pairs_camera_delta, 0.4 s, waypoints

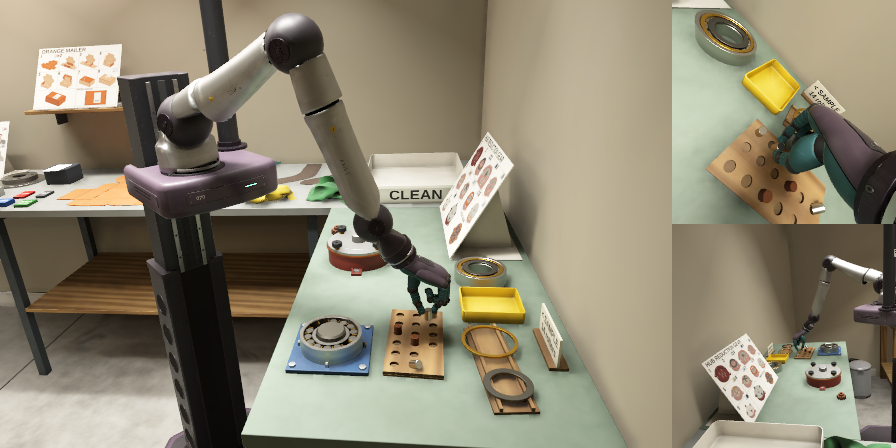R 195 177 1043, 6 93 36, 100 -7 2, 4, tips 15 32 124, 16 58 125, 6 44 72, -10 40 64, -21 39 57. Base. Camera 1461, -6 -93 -37

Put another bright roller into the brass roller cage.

position x=-97 y=-24 z=-18 rotation rx=+0.1 ry=-7.7 rz=-3.0 grip=-4 thumb thumb_x=+1 thumb_y=+12 thumb_z=-4 index index_x=+1 index_y=-10 index_z=-4 middle middle_x=+0 middle_y=+0 middle_z=-5 ring ring_x=+0 ring_y=+0 ring_z=-5 little little_x=+0 little_y=+0 little_z=-3 | base forward=+0 left=+0 turn_left=+0.0
